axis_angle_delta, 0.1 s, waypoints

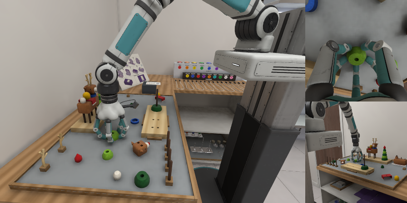R 623 207 897, 0 0 -100, 48 88 0, 49, tips 0 -31 147, 31 -10 146, 20 27 147, -20 27 146, -31 -10 146. Base. Camera 444 677 1249, 4 -92 -39, -100 -6 3

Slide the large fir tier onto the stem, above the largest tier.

position: -0.1 -0.1 -0.1; rotation: -0.96 0.24 -0.11 0.2; gripper: 3.3; thumb: 0.0 -0.1 0.0; index: -0.4 0.2 0.0; middle: -0.2 -0.3 -0.1; ring: 0.0 0.1 0.0; little: 0.4 0.2 0.0
base: -0.1 0.0 0.0
